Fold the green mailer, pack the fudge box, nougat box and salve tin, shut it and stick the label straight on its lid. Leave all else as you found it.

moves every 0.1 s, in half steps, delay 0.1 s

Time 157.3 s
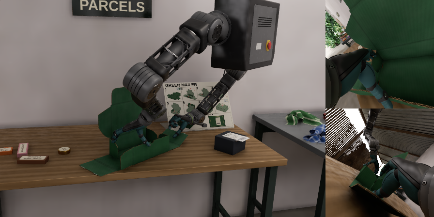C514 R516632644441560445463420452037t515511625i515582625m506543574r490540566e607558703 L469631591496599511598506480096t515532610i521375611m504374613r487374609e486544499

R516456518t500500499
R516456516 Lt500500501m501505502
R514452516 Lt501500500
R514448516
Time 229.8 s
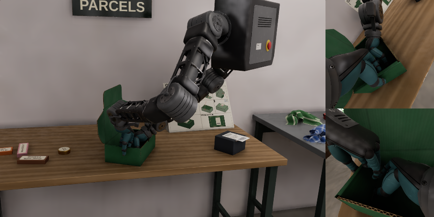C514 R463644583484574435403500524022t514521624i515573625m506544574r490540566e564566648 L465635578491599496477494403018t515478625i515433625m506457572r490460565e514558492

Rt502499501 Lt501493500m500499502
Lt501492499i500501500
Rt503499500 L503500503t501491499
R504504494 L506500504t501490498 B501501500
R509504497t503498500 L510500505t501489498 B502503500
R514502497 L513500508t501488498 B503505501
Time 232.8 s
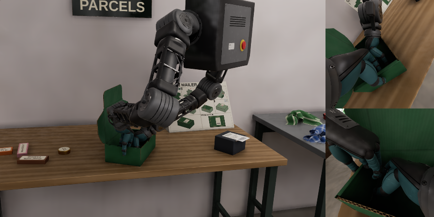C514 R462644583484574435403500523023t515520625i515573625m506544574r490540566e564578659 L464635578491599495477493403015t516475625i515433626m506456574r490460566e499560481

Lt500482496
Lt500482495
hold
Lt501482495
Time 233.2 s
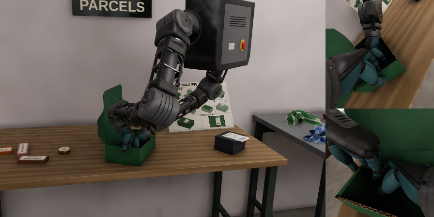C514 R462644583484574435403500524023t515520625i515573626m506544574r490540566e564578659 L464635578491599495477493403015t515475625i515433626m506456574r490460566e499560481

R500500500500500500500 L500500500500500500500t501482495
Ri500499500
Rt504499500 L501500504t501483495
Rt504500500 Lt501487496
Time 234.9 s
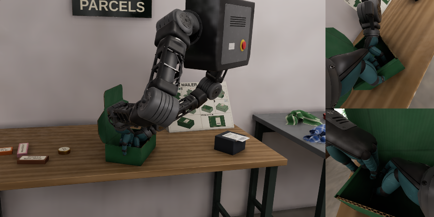C514 R462644584484575435403500523023t517520624i515573626m506544574r490540566e564577660 L464635577490599495477492403009t515469624i515433626m506456574r490460566e499559481

R506502492502502499500t501501500i500500499 L503496501504500499500t501498500
R506502485 L503496503t501499500
R502502480497500499500 L501498504
R498502480496500501500t501499501 L501498508
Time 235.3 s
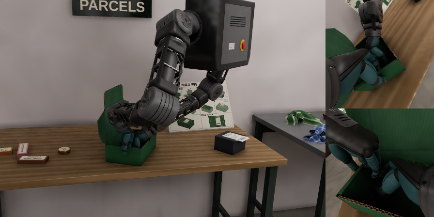C514 R463644582484575436403500524021t516522624i515573625m506544574r490540566e565578658 L465634577491600496477494403013t516474625i515433626m506457575r490460566e499559480

R494502477494500502500 L501498510
R495502472i500501501 L503498509
R496502470 L504500511t500488498
R497502472t502498501 L504500511t500485497
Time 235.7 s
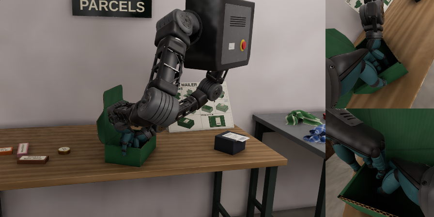C514 R462644580484573434403500524021t515522624i515572625m506544574r490540566e564578656 L464634578491599496477494403022t516482626i515433626m506457575r490460566e499560481

R499504471 Lt500481497
R498504475 L503498509t500479496
R498504480 Lt500480496i500499500m500499500
Lt500479495i500498500m500499500
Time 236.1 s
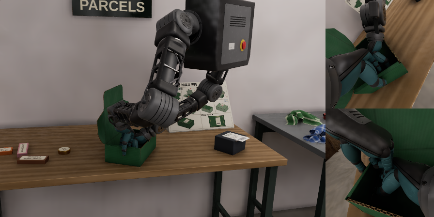C514 R461644577484573434403500524022t515521624i515573625m506543574r490540566e563579653 L464634579491599496477494403019t515480625i515435625m506457575r490460566e499560482

Lt500478495
Rt503498501i501502501 Lt500477495i500497500
Lt500476494m499499500
Lt500475494
Rt503498500 Lt500473493i499497500
R500504481 Lt500479495i500499500
R501504483 L504498507t500491499i500503501
R502504487 L503498501t500495499m500501500
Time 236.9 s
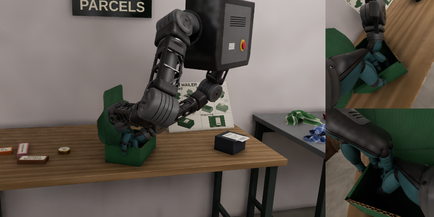C514 R461644577483573434403500524022t515521624i515572626m506543574r490540566e563579653 L464634579491600496477494403019t515479625i515434625m506456574r490460566e499560481

R503504491 L501498496t500496499i500504500
R503502495i501503500 L499498492i501507500
L499500490t500495499i501507499
R501502502 L497500492t500497500
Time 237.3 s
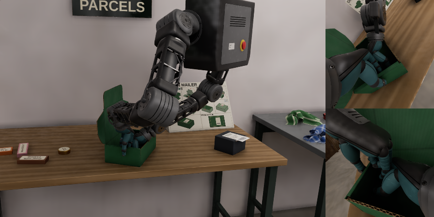C514 R462644577484573434403500524023t516520624i516573626m506544574r490540566e564579653 L464634578491600496477494403017t515480625i516439626m506457574r490460566e499559480

Rt501499500 L498500494t500498500i500506500
L499502496
L499508498i500505500
L499514498t500494499i501504498r500500499
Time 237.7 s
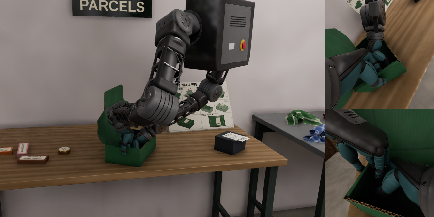C514 R462644577484573434403500524024t517519625i516574626m506544574r490540566e563579653 L464634577491600496477494403011t515478625i516445626m506457574r490460566e499558480

Rt499500500i499500499 L499518498t500496500i500501500
L499518498t500493500i500501500
Rt499501500 L500516500t500496499i500502499
Ri499499500 L501518497t500492498i501508497m500500498r500500499
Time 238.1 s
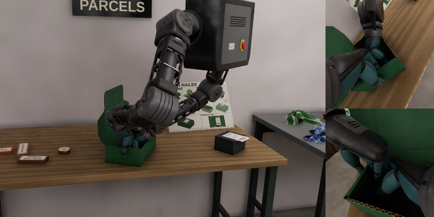C514 R462644577484573434403500524024t516519624i516574625m506544574r490540566e564579653 L464637576491600496477494403007t515475625i516448626m506457574r490459565e499559480

Rt499501500 L501518497t500490497i501507497m501500497r500500497
L501518497t501489498i501506498r500500497
R502502499 L501518497i501504499m500500497r500500497
Ri499499501 L501518496m500500497r500499498
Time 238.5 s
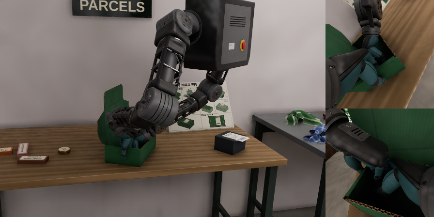C514 R462644577484573434403500524023t516520625i515574625m506544574r490540566e563579653 L464640576491599496476494403004t515474624i518454624m506457571r489458562e499560481

Rt499501500 L501516496m500500497r500499498
Lm500500497r500499498
Ri500499500 Lm500500497
Lm500500497
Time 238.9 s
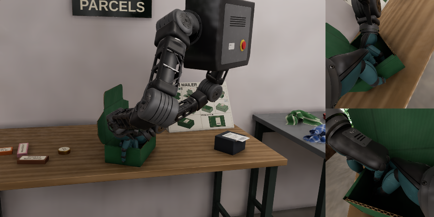C514 R461644577484573434403500524022t515521625i515573626m506544574r490540566e564579653 L464641576490599496476494403004t515474624i518454624m506457568r489456559e499560482

Lm500500497r500501499
L503512497
L503522497
L503522495m500499498r500501499
L503516495t502489498
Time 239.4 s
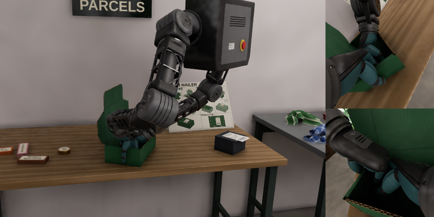C514 R461644577484573434403500524022t515521625i515573626m506544574r490540566e564579653 L464643577490599496476493403004t515475625i518454624m506456564r489455558e499561482

Li500502499m500499499
hold
Ri500500499 Lt502490498
R503508497 L504502494t501495499i500501500
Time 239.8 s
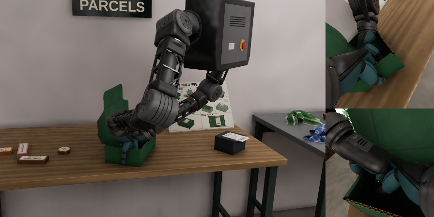C514 R461644577484573434403500524022t515521625i515573626m506544574r490540566e563579653 L464644577490599495476493403005t515475625i518454624m506455563r489455557e499561483

R504512494500502500500 L505490496t500501500i500500501r500500501
R504516492 L505480496502500499500t500503500i500498501r501500500
R504520492t499500500 L503472497t500499500i501500500r500500499e503490489
R504524492t498500500 L500468494502500499500t500501500i500498501e502488487
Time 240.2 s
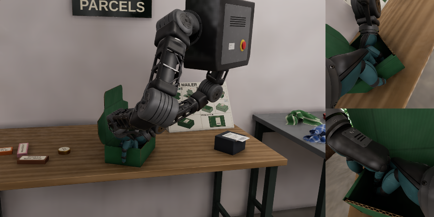C514 R461644576483573434403500524022t516520625i515572624m506544574r490540566e564579652 L464641576490599496476493403008t515478625i518453624m506455563r490455558e499560481

Ri499502501 L498468488e499484484
R506524492 L497472486t500508499i498483501m500500503r500502503e497484484
Rt496501500 L500480487t500505500i497479502m500501506r501503506e498488488
Rt495502500i498505502 L500488494t500499500i497482501m500500507r500501505
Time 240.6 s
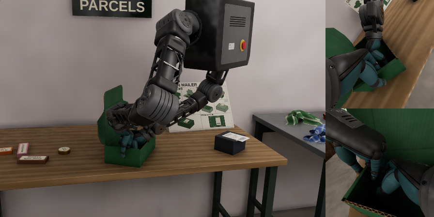C514 R461644576483573433403499524022t518519625i516570624m506544574r490540566e563579651 L464635574491599496476494403015t515481625i517446626m506455564r489457558e499557478

Lt500492500i498492500r500501505
Ri498506501 Lt500491500m500499504r500502504
Rt494503499i497507501 Lt500493499i500505499m500501505
Ri497508501 Lt500493500i501507500
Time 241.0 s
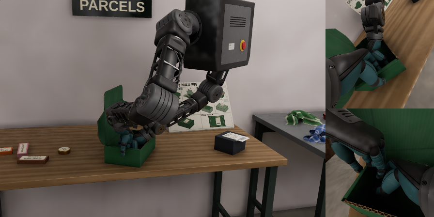C514 R461644576482573433403499525022t517519625i516570625m506544574r490540566e564580651 L464634574491600496476494403016t515475625i515433626m506455571r490459565e499556478

Rt493503499i497508501
R509526497i497509501 Lt500496500i501506500
Rt493504499i497510501 Lt500502500i500507500
Li500506500
